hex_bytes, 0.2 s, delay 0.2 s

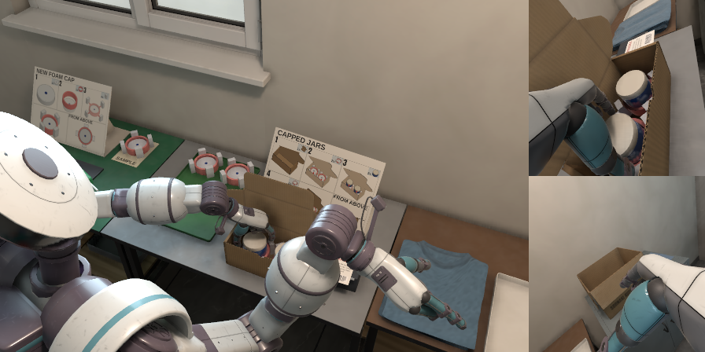R 325 845 564, 79 58 19, 23 0 -97, 83, tips 21 -14 152, 22 125 154, 8 54 93. L -64 1292 1079, -1 100 7, -98 1 -21, 63, tips 21 -1 153, 22 -115 155, 9 -54 88. Base. Camera 1376, -2 68 73, 100 2 0

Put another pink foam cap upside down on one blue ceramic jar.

8008008008008008004BF8008008008008008008008008007EF7FF70D800800800785800800800800800800800800800800800800
